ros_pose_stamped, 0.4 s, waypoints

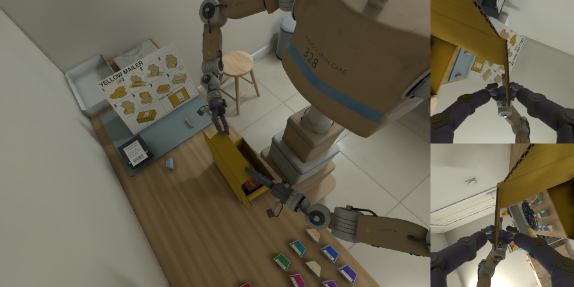R 423 -89 247, 30 94 -14, -42 -1 -91, 29, tips 0 -25 146, 0 21 146. L 421 94 247, 32 -93 -15, 42 0 91, 28, tips 0 24 146, 0 -21 147. Base. Camera 588 302 950, -14 -46 -88, -87 49 -11
right_pose: {position: {x: 0.4232, y: -0.0894, z: 0.2470}, orientation: {x: -0.708, y: 0.264, z: 0.032, w: 0.654}}
right_gripper: {position: 0.0289}
right_thumb: {thumb_x: 0.0000, thumb_y: -0.0250, thumb_z: 0.1456}
right_index: {index_x: 0.0000, index_y: 0.0205, index_z: 0.1464}
left_pose: {position: {x: 0.4212, y: 0.0935, z: 0.2475}, orientation: {x: 0.706, y: 0.274, z: -0.024, w: 0.653}}
left_gripper: {position: 0.0283}
left_thumb: {thumb_x: 0.0000, thumb_y: 0.0240, thumb_z: 0.1457}
left_index: {index_x: 0.0000, index_y: -0.0209, index_z: 0.1469}
base: {forward: 0.0000, left: 0.0000, turn_left: 0.000}

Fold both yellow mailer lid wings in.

right_pose: {position: {x: 0.4247, y: -0.1402, z: 0.2506}, orientation: {x: -0.713, y: 0.391, z: 0.113, w: 0.572}}
right_gripper: {position: 0.0264}
right_thumb: {thumb_x: 0.0000, thumb_y: -0.0216, thumb_z: 0.1456}
right_index: {index_x: 0.0000, index_y: 0.0220, index_z: 0.1465}
left_pose: {position: {x: 0.4210, y: 0.1447, z: 0.2507}, orientation: {x: 0.708, y: 0.400, z: -0.106, w: 0.572}}
left_gripper: {position: 0.0259}
left_thumb: {thumb_x: 0.0000, thumb_y: 0.0217, thumb_z: 0.1456}
left_index: {index_x: 0.0000, index_y: -0.0213, index_z: 0.1468}
base: {forward: 0.0001, left: 0.0003, turn_left: -0.001}
